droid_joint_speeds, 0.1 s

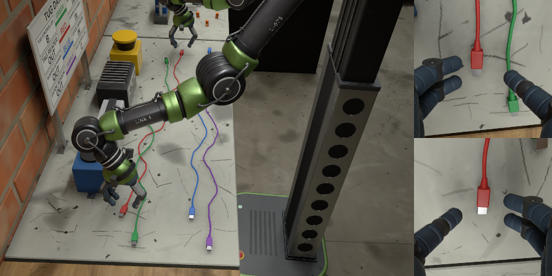R joints 27 22 60 -22 -113 -36, 475 -466 49, 5 -1 -100, 99 11 5, 44, tips 0 -31 146, 12 30 147, -12 30 147. L joints 22 29 49 -22 -112 -34, 518 434 53, 0 0 -100, -98 19 0, 44, tips 0 31 146, 12 -30 146, -12 -30 146. Torso joints 832. Base. Camera 266 1129 925, 4 -75 -66, -100 -8 4

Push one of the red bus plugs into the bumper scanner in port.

[0.00, 0.00, -0.01, 0.00, 0.01, 0.00, 0.65, 0.000, 0.000, 0.000, 0.000, 0.000, 0.000, 0.000, 0.000, 0.000, 0.00, 0.01, -0.02, 0.00, 0.01, 0.01, 0.66, 0.000, 0.000, 0.000, 0.000, 0.000, 0.000, 0.000, 0.000, 0.000, 0.005, 0.000, 0.000, 0.00]
